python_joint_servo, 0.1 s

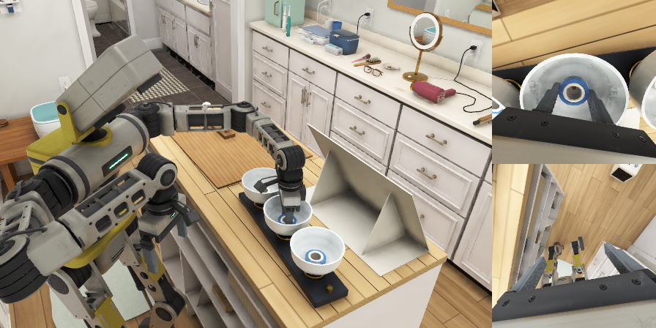R joints 111 46 -86 116 -69 100 -108, 360 -161 211, 0 0 -100, 0 -100 0, 110. L joints 89 33 -86 78 -92 93 71, 527 179 86, 0 0 -100, -44 90 0, 52. Torso joints 430. Base. Camera 789 -708 881, -34 76 -55, 92 40 0
right.servo_j([1.930, 0.810, -1.507, 2.026, -1.202, 1.746, -1.883])
right.gripper.move(0.110)
left.servo_j([1.549, 0.579, -1.500, 1.368, -1.603, 1.625, 1.241])
left.gripper.move(0.052)
torso.move(0.430)
base.move(0.000, 0.000, 0.000)

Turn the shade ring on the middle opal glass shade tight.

right.servo_j([1.929, 0.809, -1.507, 2.025, -1.202, 1.746, -1.884])
left.servo_j([1.547, 0.579, -1.500, 1.364, -1.605, 1.622, 0.748])
left.gripper.move(0.042)
